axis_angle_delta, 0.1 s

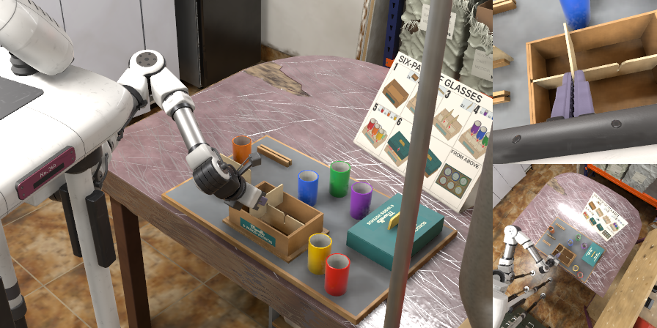R 559 -293 103, 70 -18 -69, -25 -97 0, 2. Base. Camera -666 -967 1175, 71 41 -57, 50 -87 -1

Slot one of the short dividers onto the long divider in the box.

position: 0.0 0.0 -2.4; rotation: -0.42 0.39 -0.82 0.1; gripper: 0.0
